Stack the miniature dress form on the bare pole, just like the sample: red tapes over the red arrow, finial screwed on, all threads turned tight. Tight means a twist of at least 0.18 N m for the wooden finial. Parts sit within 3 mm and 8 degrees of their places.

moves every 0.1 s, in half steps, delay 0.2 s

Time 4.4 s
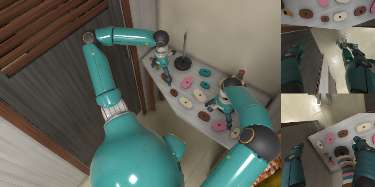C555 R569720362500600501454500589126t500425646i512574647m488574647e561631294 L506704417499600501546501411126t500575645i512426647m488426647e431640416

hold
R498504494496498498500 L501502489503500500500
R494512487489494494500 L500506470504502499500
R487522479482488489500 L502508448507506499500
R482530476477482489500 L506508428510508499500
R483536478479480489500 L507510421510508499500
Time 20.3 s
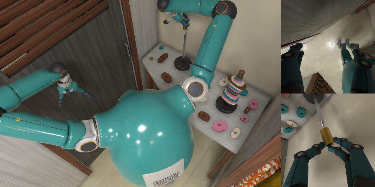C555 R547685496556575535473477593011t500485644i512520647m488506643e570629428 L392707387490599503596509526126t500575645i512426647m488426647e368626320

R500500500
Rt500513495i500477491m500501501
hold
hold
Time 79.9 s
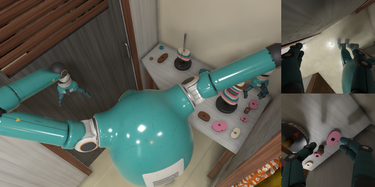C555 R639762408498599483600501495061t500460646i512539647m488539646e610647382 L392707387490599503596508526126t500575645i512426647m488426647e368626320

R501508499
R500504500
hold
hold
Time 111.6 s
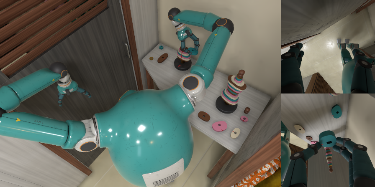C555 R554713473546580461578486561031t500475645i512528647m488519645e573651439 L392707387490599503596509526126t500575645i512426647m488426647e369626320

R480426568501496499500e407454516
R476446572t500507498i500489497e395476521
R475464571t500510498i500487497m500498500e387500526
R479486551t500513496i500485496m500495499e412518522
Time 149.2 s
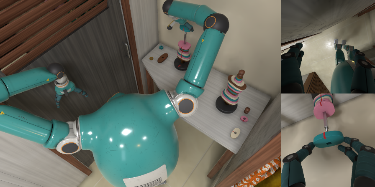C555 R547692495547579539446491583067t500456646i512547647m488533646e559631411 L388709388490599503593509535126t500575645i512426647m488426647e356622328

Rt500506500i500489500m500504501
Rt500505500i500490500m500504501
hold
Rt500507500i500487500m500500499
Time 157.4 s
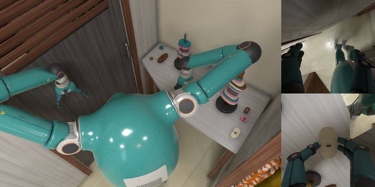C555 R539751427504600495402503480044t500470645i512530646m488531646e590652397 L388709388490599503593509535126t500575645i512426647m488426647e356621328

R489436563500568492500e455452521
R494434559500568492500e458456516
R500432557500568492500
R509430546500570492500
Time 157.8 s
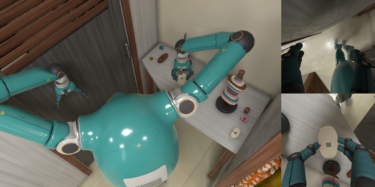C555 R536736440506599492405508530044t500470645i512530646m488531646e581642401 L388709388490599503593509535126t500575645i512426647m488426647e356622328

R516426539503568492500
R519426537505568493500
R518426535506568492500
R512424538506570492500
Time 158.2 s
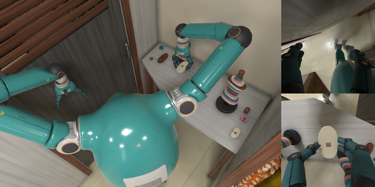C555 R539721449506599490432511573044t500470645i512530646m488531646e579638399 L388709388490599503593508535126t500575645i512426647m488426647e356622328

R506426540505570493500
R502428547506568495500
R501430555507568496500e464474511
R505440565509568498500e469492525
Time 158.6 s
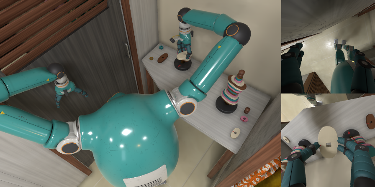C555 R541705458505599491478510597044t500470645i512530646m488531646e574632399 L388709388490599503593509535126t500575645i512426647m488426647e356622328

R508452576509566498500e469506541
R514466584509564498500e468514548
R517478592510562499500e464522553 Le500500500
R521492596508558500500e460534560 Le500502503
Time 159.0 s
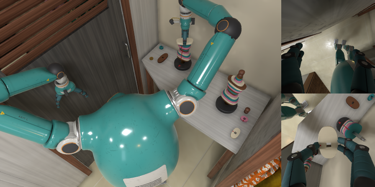C555 R542693473503600495527504596044t500470645i512530646m488531646e567632406 L388709388490599503593509535126t500575645i512426647m488426647e356622328

R523496595508554503500e455540561
R520502576507540502500e459536550
R514504552506524500500e467526532
R507504526503512500500e483518517
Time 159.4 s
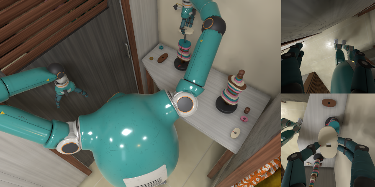C555 R546692492500600499561501579044t500470645i512530646m488531646e557639419 L388709388490599503593509535126t500575645i512426647m488426647e356622328

Re497506503
R500502500501500499500
hold
hold
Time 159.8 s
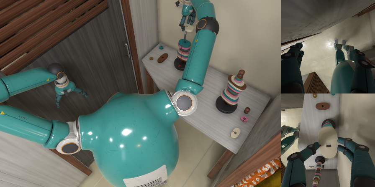C555 R547693495500600500566500575044t500470645i512530646m488531646e555642421 L388709388490599503593509535126t500575645i512426647m488426647e356622328

R500510500
R501520499
R503530500
R503534500
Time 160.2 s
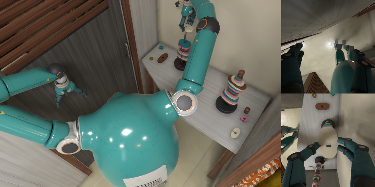C555 R547695495500600501566499575044t500470645i512530646m488531646e556642421 L388709388490599503593509535126t500575645i512426647m488426647e356622328

R500530500
R500522500
R500518500
R501518499
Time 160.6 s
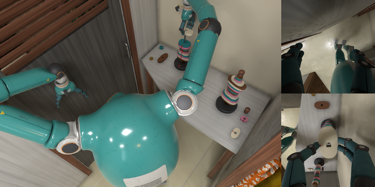C555 R547701496500600501566499575044t500470645i512530646m488531646e557643421 L388709388490599503593509535126t500575645i512426647m488426647e356622328

R500518500
R500520500
R500528500
R500540500
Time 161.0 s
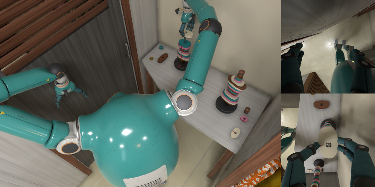C555 R547705496500600501566499576044t500470645i512530646m488531646e558644421 L388709388490599503593508535126t500575645i512426647m488426647e356622328

R500552500
R500556500
R500546500
R500532500
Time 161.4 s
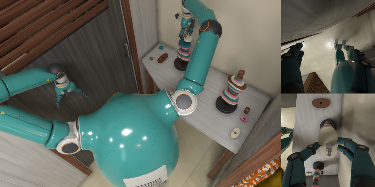C555 R547716496500600501566499575044t500470645i512530646m488531646e559647422 L388709388490599503593508535126t500575645i512426647m488426647e356622328

R500518500
R500510500
R500506500
hold
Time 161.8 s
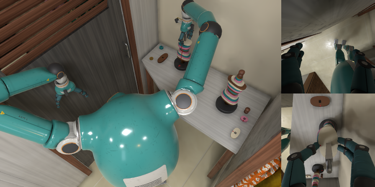C555 R547720496500600501566499575044t500470645i512530646m488531646e559648423 L388709388490599503593508535126t500575645i512426647m488426647e356622328

hold
R500502500t500518495i500485496m500485496
R500500500t500506499i500495499m500495499
Rt500499500i500501500m500501500
R501498499t500498500i500502500m500502500
R502486496t500497500i500503500m500503500
R501470489t500496500i500504500m500504500
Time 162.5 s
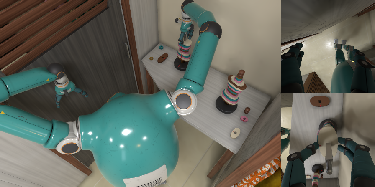C555 R547720496500600501566499576048t500467645i512532646m488532646e559648423 L388709388490599503593509535126t500575645i512426647m488426647e356622328

R502452472t500493500i500507500m500507500
R507442451t500496500i500504500m500503500
R513442427i500502500
R514450410
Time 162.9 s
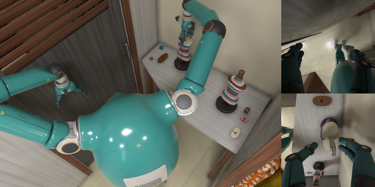C555 R548711490500600501566499576058t500462645i512538646m488537646e565643417 L388709388490599503593508535126t500575645i512426647m488426647e356622328

R510456400
R507460397
R503464395
R502466394500500503500
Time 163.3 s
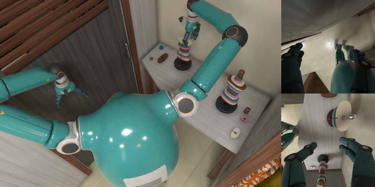C555 R551701469500600502566498575058t500462645i512538646m488537646e582644401 L388709388490599503593508535126t500575645i512426647m488426647e356622328

R501468392508494512500
R498472395517488522500e570628437
R496484402527482530500e556646434
R491502414534480532500e540642424
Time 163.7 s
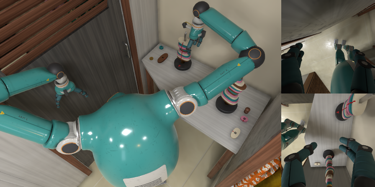C555 R550694447491599510562498578058t500462645i512538646m488537646e599665388 L388709388490599503593508535126t500575645i512426647m488426647e356622328

R482526441535480530500e521624425
R475546469534478526500
R470570497540476524500
R465584518551474524500
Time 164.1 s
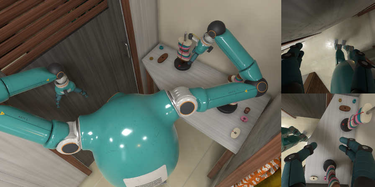C555 R547699434468589531551489585058t500462645i512538646m488537646e604693372 L388709387490599503593508535126t500575645i512426647m488426647e356622328

R466590531554472519500
R465590536556472509500
R465588545555476499500
R466588549552478489500
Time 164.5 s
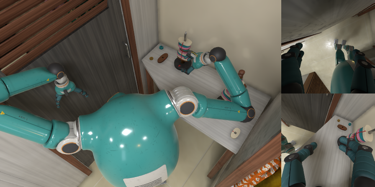C555 R539717441449567553537461584058t500462645i512538646m488537646e594725357 L388709388490599503593508535126t500575645i512426647m488426647e356622328

R466588555545480476500
R466586558540482467500
R467582562531484456500
R468578566523488447500e479524548
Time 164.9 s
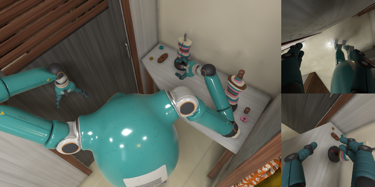C555 R531735452448554566516430570058t500462645i512538646m488537646e580741352 L388709388490599503593509535126t500575645i512426647m488426647e356622328

R469572570516488440500e484516576
R467564575508490437500
R470554578498492432500
R473544581494492430500
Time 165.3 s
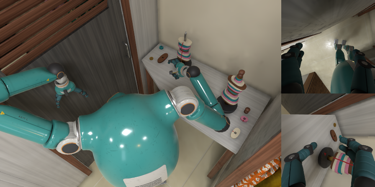C555 R523751467466563570478423560058t500462645i512538646m488537646e576745367 L388709388490599503593509535126t500575645i512426647m488426647e356622329

R475532586488494430500
R476522591483496430500
R479512594480496432500
R480506598478496436500
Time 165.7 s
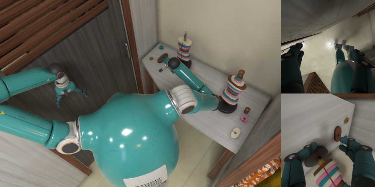C555 R518759486500578563441449563058t500462645i512538646m488537646e569740400 L388709388490599503593509535126t500575645i512426647m488426647e356622328

R481504602482498449500
R482508600486500467500
R486518577493500483500
R490522552
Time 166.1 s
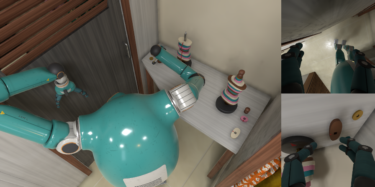C555 R515761507530580552427484566058t500462645i512538646m488537646e550729425 L388709388490599503593509535126t500575645i512426647m488426647e356622328

R494518527
R497510511
hold
R500504500
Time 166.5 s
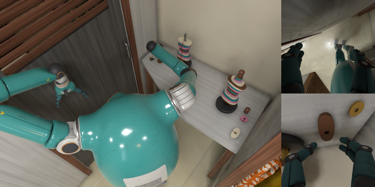C555 R513764514532580552426486566058t500462645i512538646m488537646e544727428 L388709388490599503593509535126t500575645i512426647m488426647e356622328

hold
hold
hold
R499512499
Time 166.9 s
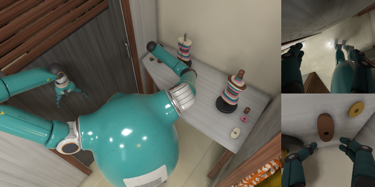C555 R513764514531580552426486566058t500462645i512538646m488537646e544728428 L388709388490599503593508535126t500575645i512426647m488426647e356622328

R499526499
R497534500
R497530500t500504500i500496500m500496500
R499524499t500512500i500488500m500488500
R501516499
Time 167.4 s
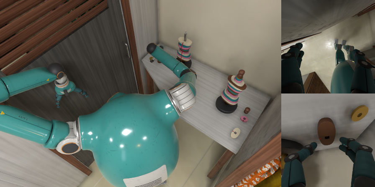C555 R513770514531580552426486566058t500462645i512538646m488537646e543730427 L388709388490599503593508535126t500575645i512426647m488426647e356622328

R501510501t500502500i500498500m500498500
R500506500t500508498i500494499m500494499
R500506500t500517495i500487497m500488497
Rt500524492i500481495m500482495
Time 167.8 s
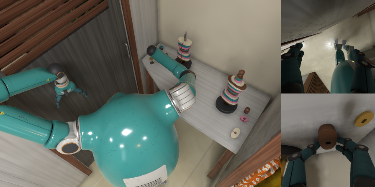C555 R513772514531579552426486566042t500470645i512530647m488528647e543730426 L388709387490599503593508535126t500575645i512426647m488426647e356622328

Rt500521493i500481495
R499500501t500521493i500476494m500490497
R500486500506504498500t500518494m500496499
R500466497512510495500t500515495i500478495m500500501
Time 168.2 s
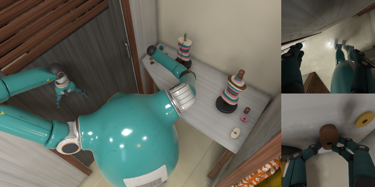C555 R513773514531580552426486566028t500476644i512532647m488512642e543730426 L388709388490599503593509535126t500575645i512426647m488426647e356622329

R502442496520516493500t500508498i500482496m500506502
R503422492527522492500t500501500i500487498m500510504
R508410488532530490500t500500501i500489498m500511503
R511404485536534492500t500501500
